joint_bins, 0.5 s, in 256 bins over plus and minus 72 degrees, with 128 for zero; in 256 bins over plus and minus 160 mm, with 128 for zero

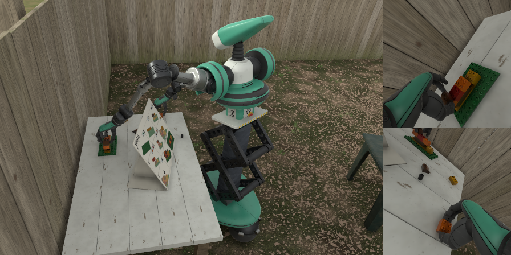R joints 64 0 -82 73 45 -51 17, 463 208 20, 0 1 -100, 53 85 1, 26, tips 15 23 124, 23 63 125, 6 64 125, -10 43 56, -22 42 51. L joints 3 115 -48 103 34 -27 101, 347 648 65, -8 16 -98, -75 -66 -5, 42, tips 16 -27 123, 21 -97 126, 5 -73 126, -10 -43 56, -22 -42 51. Torso joints 231. Base. Camera -843 1176 1001, 60 -58 -55, -67 -74 5

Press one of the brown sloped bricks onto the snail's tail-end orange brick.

128 128 128 128 128 128 128 28 128 128 128 128 128 128 128 128 128 128 128 128 128 128 128 124 142 130 130 150 135 129 147 128 137 129 130 131 128 129 123 127 128 130 134 128 130 133 129 128 128 128
